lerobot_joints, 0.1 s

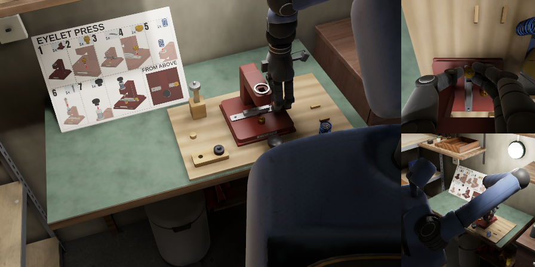R joints 116 6 -118 106 -59 18 -8, 664 120 65, 0 0 -100, -96 -29 0, 17, tips 0 -21 176, 15 18 178, -15 18 177. Torso joints 637. Base. Camera -296 183 932, 68 13 -72, 9 -99 -9
{"j1.pos": 116.2, "j2.pos": 6.1, "j3.pos": -117.8, "j4.pos": 106.2, "j5.pos": -59.4, "j6.pos": 18.4, "j7.pos": -8.4, "grip.pos": 11, "thumb_x.pos": 0.0, "thumb_y.pos": -21.2, "thumb_z.pos": 176.3, "index_x.pos": 15.2, "index_y.pos": 17.6, "index_z.pos": 177.6, "middle_x.pos": -15.2, "middle_y.pos": 18.4, "middle_z.pos": 177.4, "t1.pos": 636.7, "forward.pos": 0.0, "left.pos": 0.0, "turn_left.pos": 0.0}

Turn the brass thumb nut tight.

{"j1.pos": 117.2, "j2.pos": 5.5, "j3.pos": -119.0, "j4.pos": 106.2, "j5.pos": -57.8, "j6.pos": 19.1, "j7.pos": -21.8, "grip.pos": 13, "thumb_x.pos": 0.0, "thumb_y.pos": -22.5, "thumb_z.pos": 175.4, "index_x.pos": 15.2, "index_y.pos": 18.8, "index_z.pos": 177.4, "middle_x.pos": -15.2, "middle_y.pos": 20.2, "middle_z.pos": 177.4, "t1.pos": 636.7, "forward.pos": 0.0, "left.pos": 0.0, "turn_left.pos": 0.0}
